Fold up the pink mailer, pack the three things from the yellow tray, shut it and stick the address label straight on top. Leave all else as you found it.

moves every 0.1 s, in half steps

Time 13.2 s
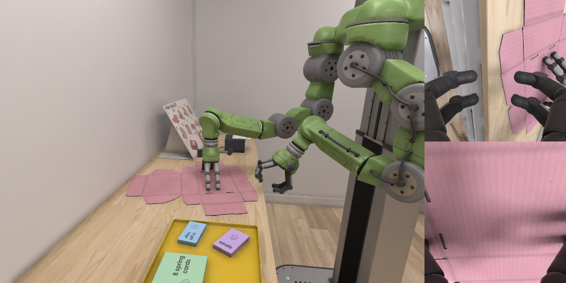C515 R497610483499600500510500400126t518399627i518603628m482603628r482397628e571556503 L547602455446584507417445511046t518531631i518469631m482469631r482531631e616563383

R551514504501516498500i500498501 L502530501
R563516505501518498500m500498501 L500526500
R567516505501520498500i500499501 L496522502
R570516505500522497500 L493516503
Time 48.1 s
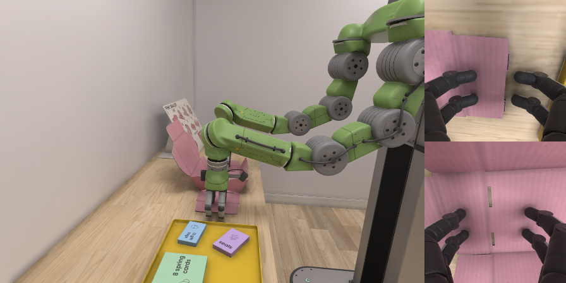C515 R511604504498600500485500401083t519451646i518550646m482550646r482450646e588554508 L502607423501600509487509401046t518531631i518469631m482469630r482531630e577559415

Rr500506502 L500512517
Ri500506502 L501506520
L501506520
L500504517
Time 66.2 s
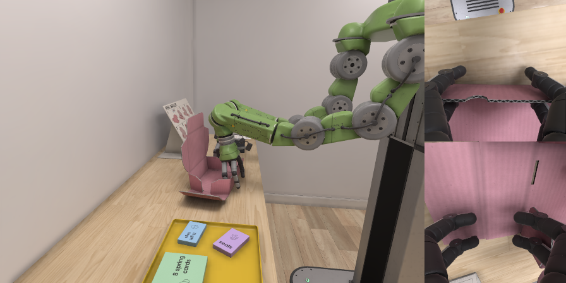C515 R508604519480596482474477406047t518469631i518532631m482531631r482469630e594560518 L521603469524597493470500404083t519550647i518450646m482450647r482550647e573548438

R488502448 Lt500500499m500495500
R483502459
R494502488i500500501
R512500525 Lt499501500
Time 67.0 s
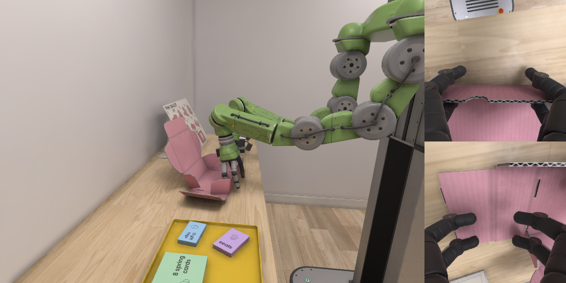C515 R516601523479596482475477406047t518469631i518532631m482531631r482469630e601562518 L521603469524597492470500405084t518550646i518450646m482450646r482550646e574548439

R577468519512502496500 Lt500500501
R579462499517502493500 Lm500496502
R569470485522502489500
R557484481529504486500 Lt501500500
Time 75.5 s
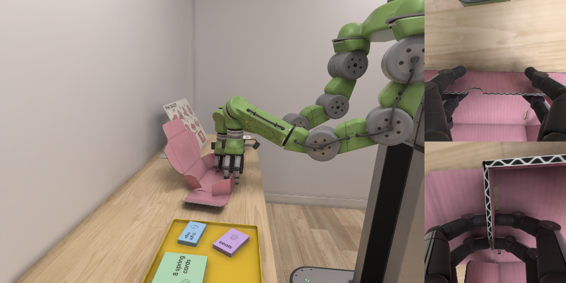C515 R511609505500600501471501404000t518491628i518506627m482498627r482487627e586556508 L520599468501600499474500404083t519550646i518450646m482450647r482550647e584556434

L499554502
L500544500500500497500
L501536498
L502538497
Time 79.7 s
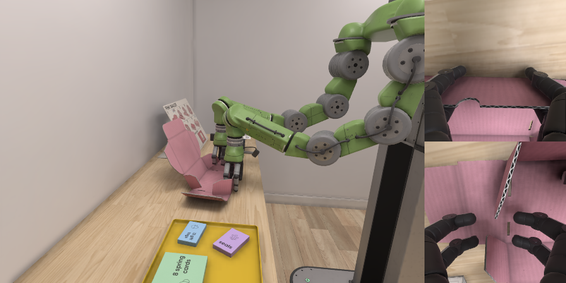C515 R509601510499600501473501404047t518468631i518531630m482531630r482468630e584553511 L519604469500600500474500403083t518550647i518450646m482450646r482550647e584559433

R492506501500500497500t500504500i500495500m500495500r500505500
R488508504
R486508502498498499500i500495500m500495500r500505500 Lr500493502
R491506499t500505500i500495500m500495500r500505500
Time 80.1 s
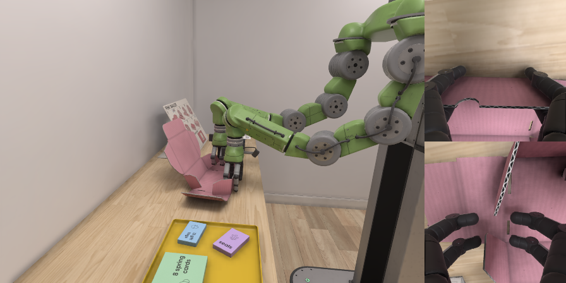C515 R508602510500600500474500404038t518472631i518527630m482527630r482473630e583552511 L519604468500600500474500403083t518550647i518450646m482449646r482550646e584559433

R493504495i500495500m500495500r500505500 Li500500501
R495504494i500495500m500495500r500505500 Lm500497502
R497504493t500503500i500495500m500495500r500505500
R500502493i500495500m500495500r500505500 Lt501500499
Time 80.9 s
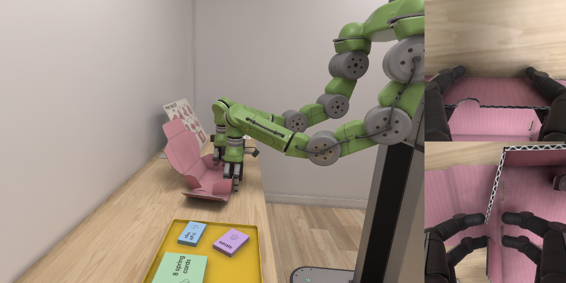C515 R510602507500600500474500403020t518480630i518516630m482516630r482483630e585553509 L519604469500600500474500403083t519550646i518450647m482450646r482550646e584559433

R497502493t500504500i500495500m500495500r500505500 Lt499500500i500500499
R496502492t500504500i500495500m500495500r500505500 Lr500492503
Rt500504500i500495500m500495500r500505500
R495504497t500504500i500495500m500495500r500505500
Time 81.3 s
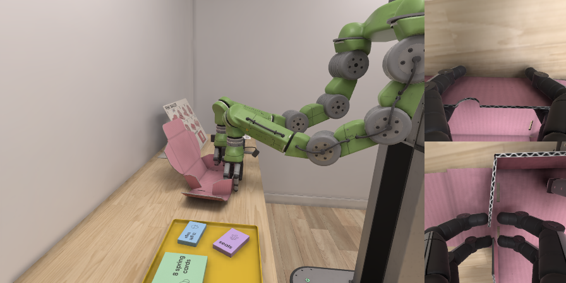C515 R510601505500600500474500403009t518485630i518510630m482510631r482488631e585553509 L519604469500600500474500403083t518550646i518450646m482450647r482550646e584559433

Rt500505500i500495500m500495500r500505500
Rt500505500i500496500m500496500r500501500
R494506501t500505500m500500499
Rt500502498i500496497m500495496r500506496
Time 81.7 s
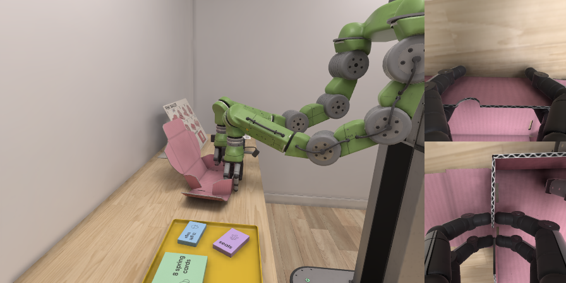C515 R510601505500600500474500403000t518490631i518506631m482507631r482490632e585553509 L519604469500600500474500403083t518550646i518450646m482450647r482550647e584559433

R494506501t500506495i500488492m500488492r500515491 Li500499500
Rt500510492i500482486m500481487r500520486 Lr500492501
Rt501511492i500482486m500481487r500520486
hold
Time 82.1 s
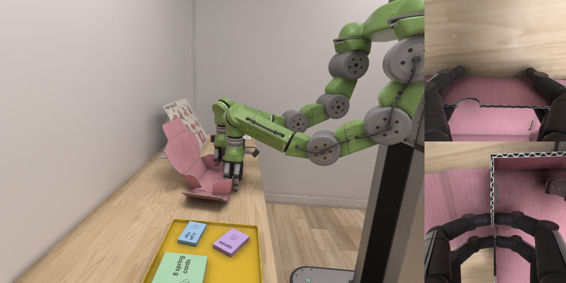C515 R510601505500600500474500403000t518491630i518505630m482506630r482492630e585553509 L519604469500600500474500403084t518550646i518450646m482450647r482550647e584559433

hold
R497512500 Lt500500501i500500501
R500520500t499511493
R504530501500500497500
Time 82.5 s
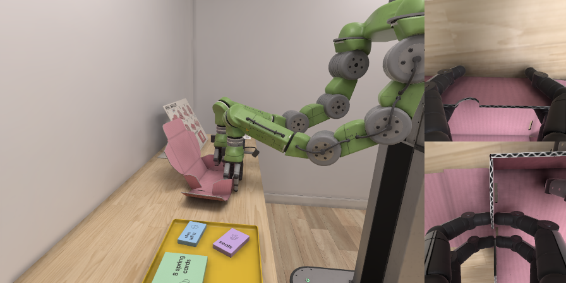C515 R510601505499600500474500404000t519491629i518505629m482506630r482492630e585554509 L519604469500600500474500403084t518550647i518449647m482450647r482550646e584559433

R507540500 Li500501500r500493502
R507546500 Lm500498501
R506548502 L501534498
R503550502 L497514500
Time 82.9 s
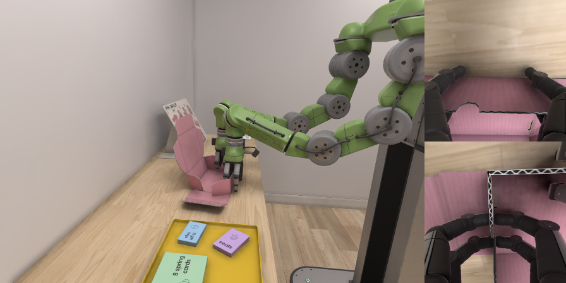C515 R511604504499600500473500404000t518490629i518505628m482506629r482493629e586555508 L519604468500600500474500403083t518550647i518450647m482449647r482550647e584559433

R503556502i500482490r500519488 L493490503497502493500
R501550506 L495456504502502501500
R502542504 L495424504504500512500m500501500r500500499
R505534503 L499416502505500521500m500502499r500505498
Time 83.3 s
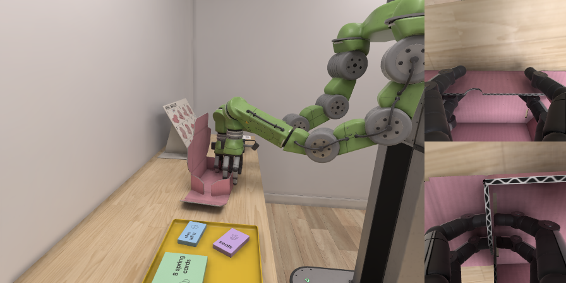C515 R511609504500600500473500404000t518490628i518505628m482506628r482493628e587557508 L518595469497600501473500404083t518550647i518450647m482447648r482544648e584556434

L499424502507500522500
L497456500504500512500r500505499
L494486501m500501500
hold
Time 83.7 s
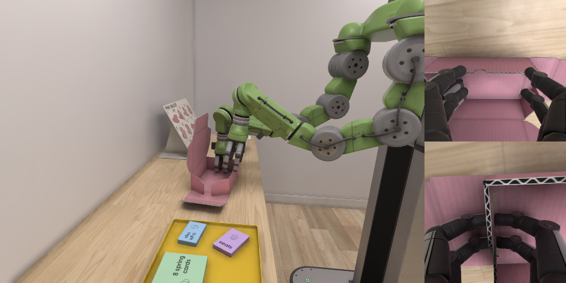C515 R511609504499600500474500404000t518490628i518505628m482506628r482493628e587557508 L518584469486599504473500404083t518550647i518450647m482450647r482549646e587555433

hold
L481502485503500500500t500497500i500502500m500502500r500497500
L465500466506500499500t500491496i500507497m500508497r500491496
L451500451507500497500t500488491i500511492m500512492r500488491
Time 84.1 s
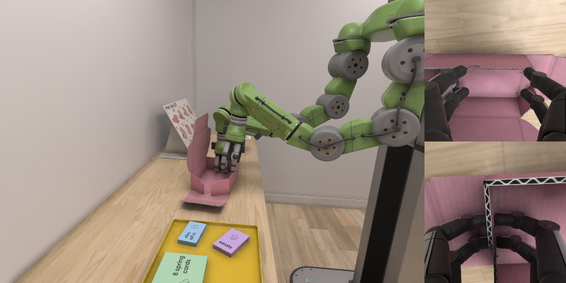C515 R511609504499600500474500404000t518490628i518505628m482506628r482493628e587557508 L515584465487599506473502404077t518546646i518453646m482453646r482546646e585554431

L444498444508500496500i500512488m500513488r500487487
L439498433508498496500t500494493i500512487m500511487r500490488
L439498423506500495500t500497495i500504493m500504493r500496493
L441498417506500492500i500504495m500503495r500498496
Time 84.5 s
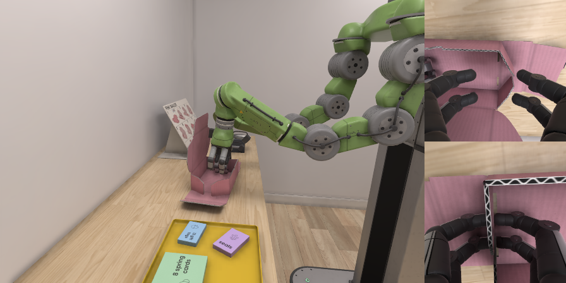C515 R511609504499600500474500404000t518490628i518505628m482506628r482493628e587557508 L503583451490599511474508404051t518535636i518468633m482468633r482532632e576551425

L443500417504500491500i500501498m500501498r500499499
L448508417503500492500t500499498
L454520422502500494500t500497496
L467546436501500496500t500497499i500502499m500502499r500498499
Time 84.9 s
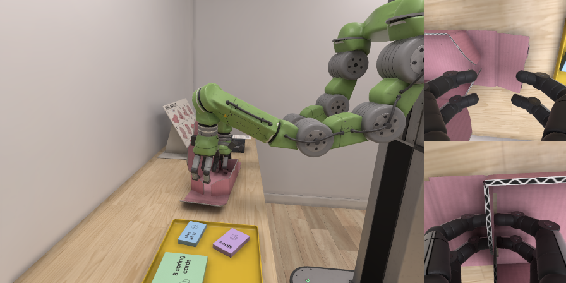C515 R511609504499600500474500404000t518490628i518505628m482506628r482493628e587557508 L492585432497599515474513404049t518534633i518469631m482469631r482531631e566546417

L479572454500500497500t500497500i500506498m500506498r500494498
L490580476498500499500t500499500i500501500m500501500r500499500
L496574495498500499500t500499498i500498501m500498501r500502501
L499558509496500499500
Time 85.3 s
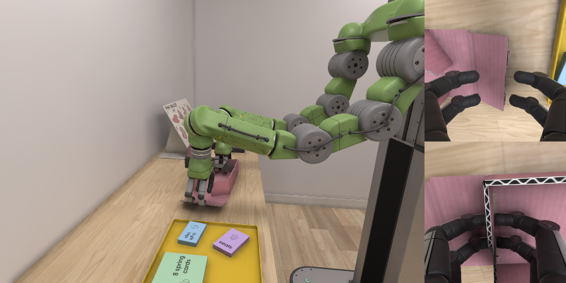C515 R511609504499600500474500404000t518490628i518505628m482506628r482493628e587557508 L490600425500599515474514404044t518531632i518471630m482471630r482529630e565550414

L502542518494500501500
L507526529492500501500
L510510538491498503500
L507500539488498504500
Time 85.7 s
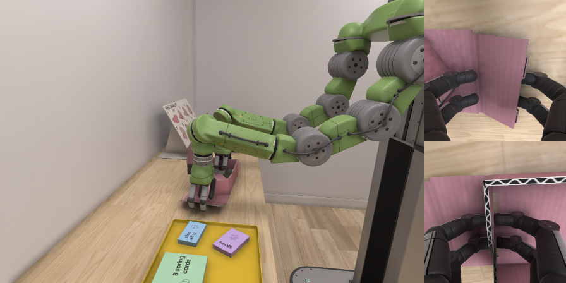C515 R511609504499600500474500404000t518490628i518505627m482506628r482493628e587557508 L491606431499600509475508404045t518531631i518469631m482469631r482531631e567553418

L506496536485500504500
L507490542488500504500
L512486550
L514480554497500500500r500498499
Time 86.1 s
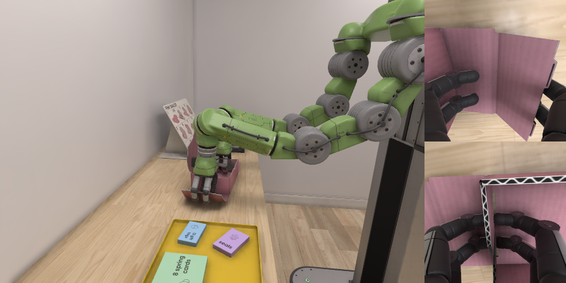C515 R511609504499600500474500404000t518490628i518505628m482506628r482493628e587557508 L492604437496600502475501403043t518531631i518472631m482469631r482532631e569553423

L511472547499500502500i500497500
L512472542506500499500t500498499
L509472536512500496500
L507474532518502495500i500498500r500496499
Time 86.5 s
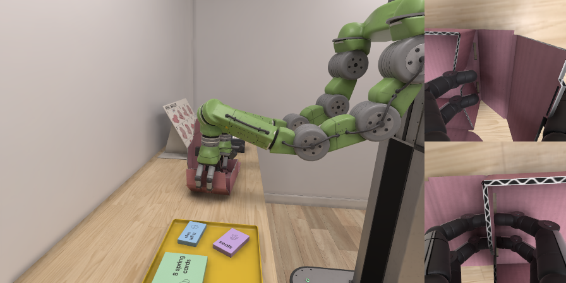C515 R511609504499600500474500403000t518490628i518505628m482506628r482493628e587557508 L495597446496600504475503403047t518532631i518469631m482469631r482532631e570552426

L505476528519502497500t500498500i500499500
L504478525519500497500
L503480524518500495500i500501500r500498500
L504480525519502494500
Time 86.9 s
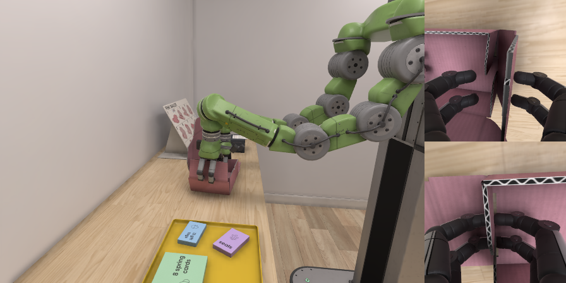C515 R510609504499600500474500404000t518490628i518505628m482506628r482493628e587557508 L497591453499598520474519405046t518530631i518468631m482469631r482530630e569551425

L504480525519502494500t501500500
L505478528518502495500
R508534503 L507480529519502497500r500501500
L505484528519500497500
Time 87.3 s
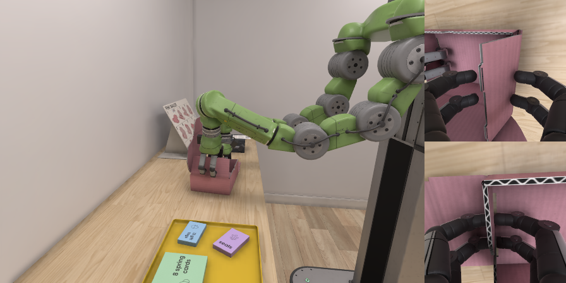C515 R510609504499600500474500404000t518490628i518505628m482506628r482493628e587557508 L498586458502595532474531409046t519531631i518469631m482469631r482529630e568551424

L505488528519500494500
L505492528519502494500t500499499
L505498528518502495500
L505504531516500494500
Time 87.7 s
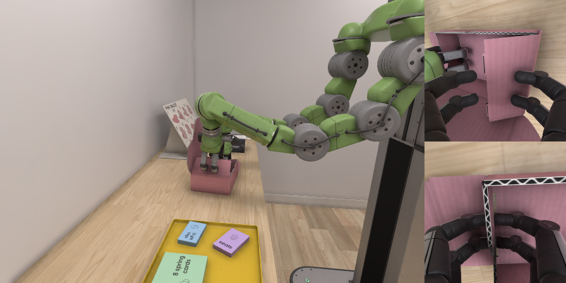C515 R510609504499600500474500404000t518490628i518505628m482506628r482493628e587557508 L500583465506588546474546415046t519531630i518469631m482469631r482530630e568551423

L505510528513500495500
L500512507t499499501
L494514484t499500501
L491516472497500500500t499501502
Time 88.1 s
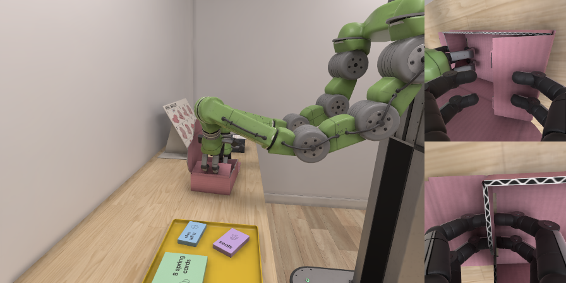C515 R510609504499600500474500404000t518490628i518505628m482506628r482493628e587557508 L500584466508585551475552418043t518528629i518469631m482469631r482530630e568552422

L488516468t499503502
L488518468
L490518469497500500500t500504503
L490500469494498501500t500505503r500501501
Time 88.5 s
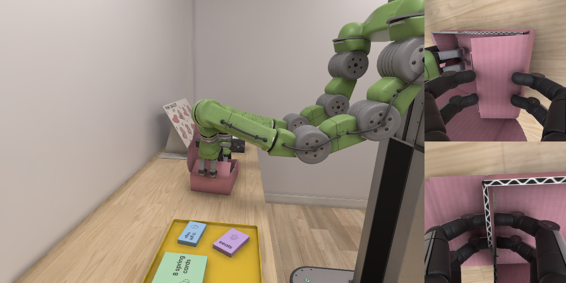C515 R510609504499600500474500404000t518490628i518505628m482506628r482493628e587557508 L499586459507586550475550417044t518528629i518467631m482469631r482530630e567552419

L490482469493498503500
L486474456493500503500i500502500
L482476441493500503500t501499499i500502500
L478482431493500503500i500502500
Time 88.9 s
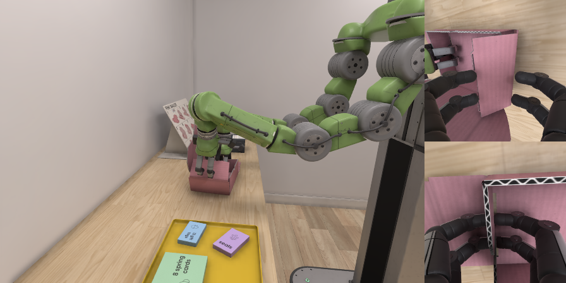C515 R510609504499600500474500404000t518490628i518505628m482506628r482493628e587557508 L496581449505589546475546415047t518532632i518469631m482469631r482531631e565549416

L477488425494500501500
L477494428494500501500
L479498436492500501500i500499500
L481502447492500501500
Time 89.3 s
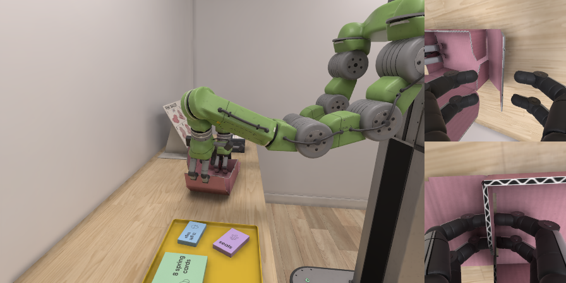C515 R510609504499600500474500404000t518490628i518505628m482506628r482493628e587557508 L492580433505591542474542413045t519531631i518470631m482469631r482531631e562544410

L483502461493500503500
L490502479
hold
L498500503498500499500
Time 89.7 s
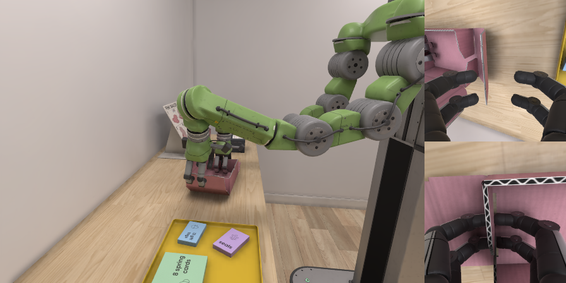C515 R510609504499600500474500404000t518490628i518505628m482506628r482493628e587557508 L490580427503592540474539412046t519531631i518469631m482469631r482531631e561543408

hold
hold
hold
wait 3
L499502504
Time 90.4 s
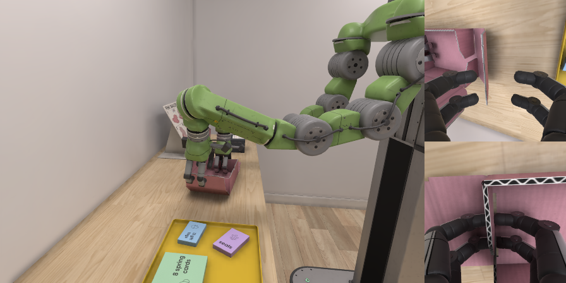C515 R510609504499600500474500404000t518490628i518505628m482506628r482493628e587557508 L490579427504592539474539412046t519531631i518469631m482469631r482531631e561542408

hold
hold
hold
L493506485
L488512468
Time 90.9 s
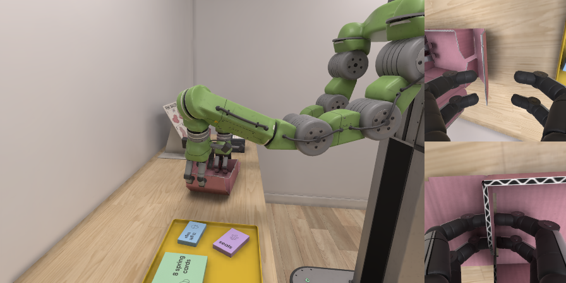C515 R510609504499600500474500404000t518490628i518505628m482506628r482493628e587557508 L490580426504592539474539412046t519531631i518469631m482469631r482531631e561542408

L487522459
L489532460
L492548480
L499560502498498499500
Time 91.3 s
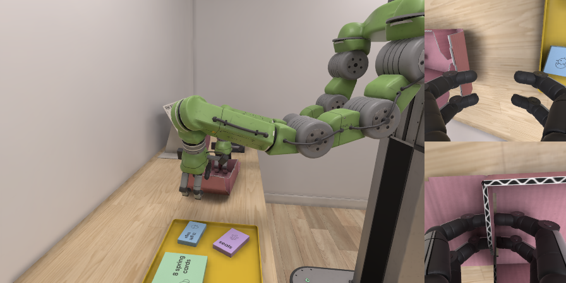C515 R510609504499600500474500404000t518490628i518505628m482506628r482493628e587557508 L488585419504592539474539412046t519531631i518469631m482469631r482531631e560543404

L501560513
L501548516498500499500
L507522532501500498500
L512500552503500500500
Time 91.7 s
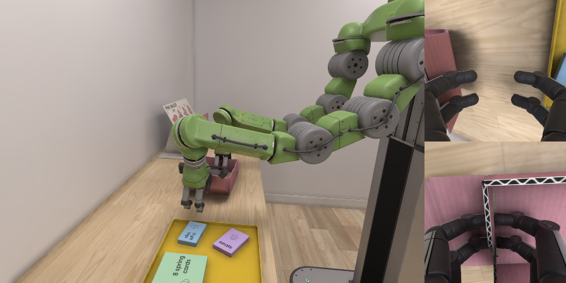C515 R510609504499600500474500404000t518490628i518505628m482506628r482493628e587557508 L488596421505592539475539411046t519531631i518469631m482469631r482531631e561547406

L516490565506500499500
L515490569508500499500
L515490569514502498500
L516494567518502495500
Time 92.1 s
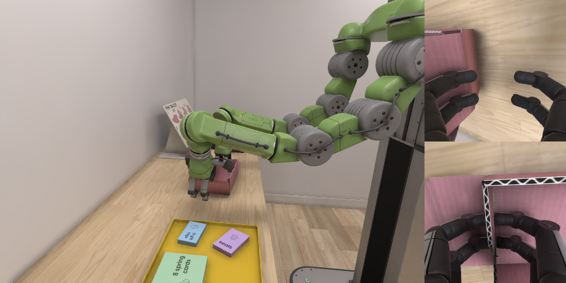C515 R510609504499600500474500404000t518490628i518505628m482506628r482493628e587557508 L492594437506589545475545415046t519531631i518469631m482469631r482531631e564550411

L515498569515500496500
L515500569508500499500
L515500562497500500500
L511500554486500502500
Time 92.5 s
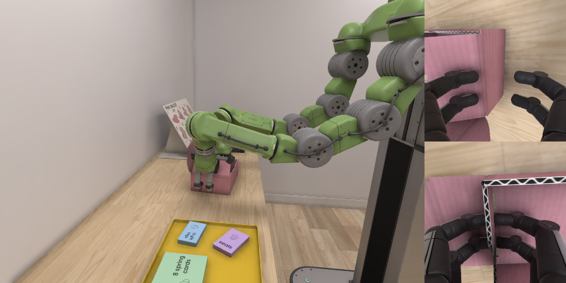C515 R510609504499600500474500404000t518490628i518505628m482506628r482493628e587557508 L496593451507586550475550417042t519531631i518472628m482470630r482531631e567553416

L511504547479498505500
L508508537474498506500i500494504
L504512522474498506500i500494504
L502518511474498506500i500494504
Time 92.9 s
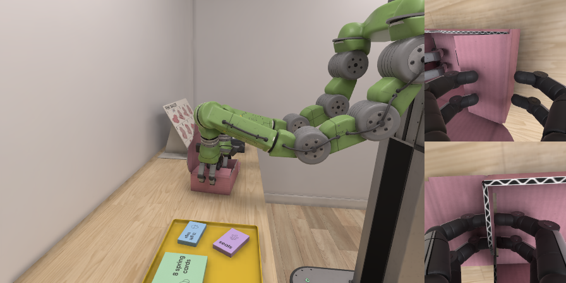C515 R510609504499600500474500404000t518490628i518505628m482506628r482493628e587557508 L498593458503594535475535410045t519531631i518470630m482469631r482531631e569553423

Re504512501 L501520506474498506500e508492523
L498518503474498506500
L498520503475500504500
L498522503475500504500i500500501
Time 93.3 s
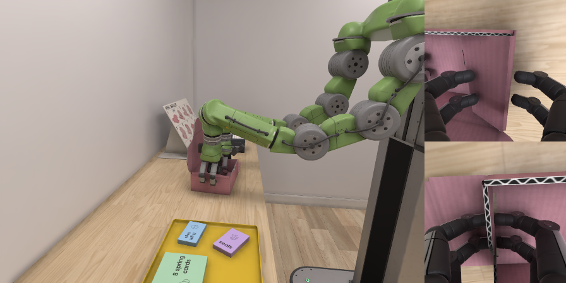C515 R510609504499600500474500404000t518490628i518505628m482506628r482493628e587557508 L498597458499598517474516405049t519531631i518466632m482469631r482531631e570552427

L499520502478498504500
L500518500482498505500i500501500
L498512499489500502500i500502500
hold
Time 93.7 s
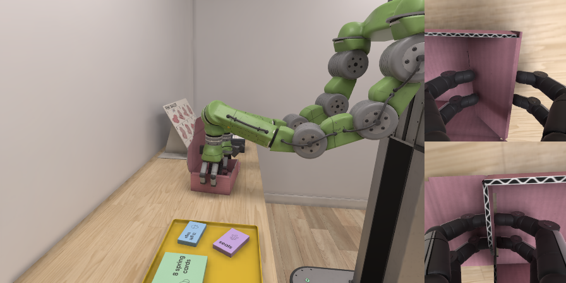C515 R510609504499600500474500404000t518490628i518505628m482506628r482493628e587557508 L498599458497600505475504403048t519531631i518466632m482469631r482531631e571552431

L497504500i500503500
hold
Li500504499
L497502500500500503500t500499500i500501500m500503500r500497500
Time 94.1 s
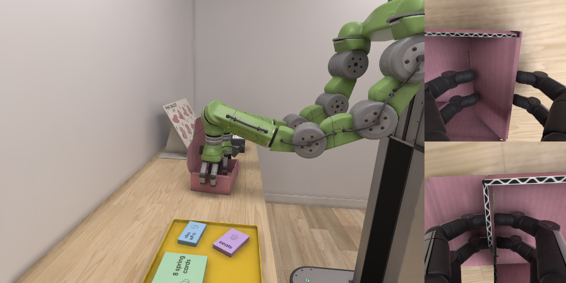C515 R510609504499600500474500404000t518490628i518505628m482506628r482493628e587557508 L498600458497600504475503403048t519531631i518467632m482469631r482531631e571552431

L495504497502500511500t500497500m500505500r500495500
L492504494504500522500m500505500r500495500
L489506492505500528500t500494500m500500499r500495500
L489508492505500531500i500501500m500499500r500496500
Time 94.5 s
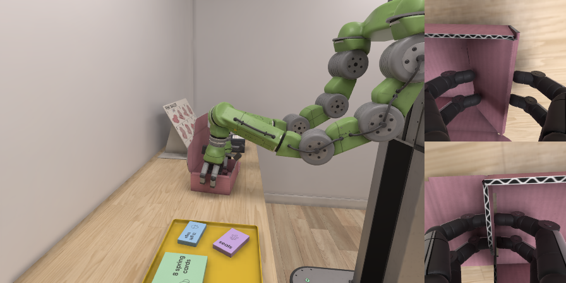C515 R510609504499600500474500404000t518490628i518505628m482506628r482493628e587557508 L497600457483598507474502403045t519527631i518466632m482473631r482526631e577558428

L487508494506498533500i500501500m500498500
L488506496506498536500t500498500
L488506496505498535500t500500499i500507499m500506499r500495498
L490506498505498535500i500508498m500506498
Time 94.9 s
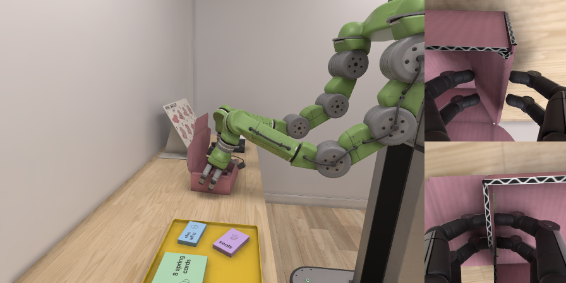C515 R510609504499600500474500404000t518490628i518505628m482506628r482493628e587557508 L494601456459591511475500403041t519524631i518466632m482472630r482523631e589566425

L490506498505498535500t500500499i500509497m500507498r500495498
L490508498505498535500t500499499r500497499
L488506499504498532500t500498500m500503500r500497500
L490508500504498529500t500498500i500505499m500503500r500497500
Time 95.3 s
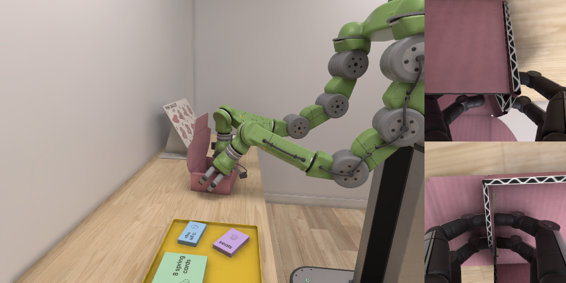C515 R510609504499600500474500404000t518490628i518505628m482506628r482493628e587557508 L492601455438577513477497403035t519523629i518472629m482479629r482518629e600572421

L492514501503498524500t500497499i500506499m500504499r500496499
L493518503503498517500t500496499i500507499m500505499r500495499
L494514501502498511500t500501501i500504502m500497502r500507502
hold
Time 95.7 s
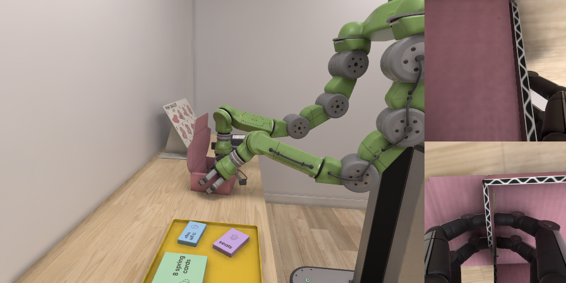C515 R510609504499600500474500403000t518490628i518505628m482506628r482493628e587557508 L491602456428568513479496402028t519520629i518476629m482482628r482515629e606574420

Li500502502m500495502
Li500503501
Rt500512494i500481488m500480488r500520488 Lt500497500i500501500m500503500r500497500
Rt500513493i500479487m500479486r500521486 Lt500494500m500505500r500495500
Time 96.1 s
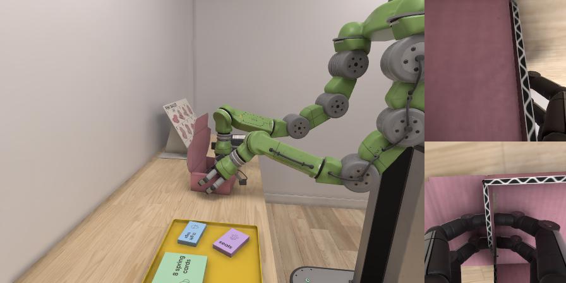C515 R510609504499600500474500404000t518490628i518505628m482506628r482493628e587557508 L491602456428568513479496402030t519522630i518476631m482478630r482522631e606574420

Li500500499
Ri500479486 Lm500505500r500495500
Lt500498500m500505500r500495500
Lm500505500r500495500
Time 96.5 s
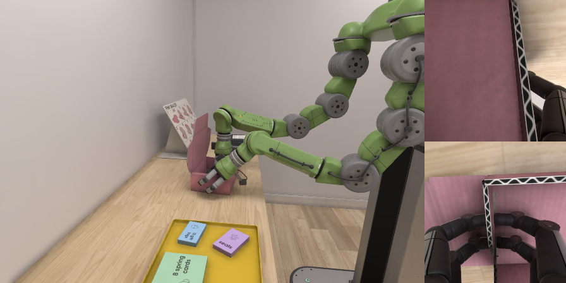C515 R510609504499600500474500404000t518490628i518505628m482506628r482493628e587557508 L491602456428568513479496402024t519516630i518476631m482483631r482516631e605574420

Lt500498500m500499500r500495500
Lt500497500m500499500r500495500
Lr500500499
Lt500497500r500501500
